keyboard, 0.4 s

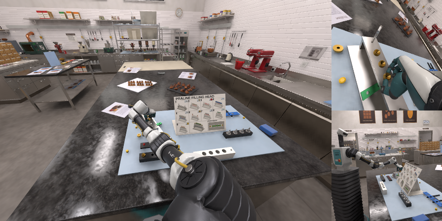R -136 579 702, 0 100 0, 36 0 93, 10, tips 17 29 107, 18 62 108, 6 45 62, -10 43 56, -22 41 51. Base. Head -58 34. Camera 666, 0 57 82, 100 0 0

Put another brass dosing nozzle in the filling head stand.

> f1 x2 thumb 1 -2 2 index -2 7 3
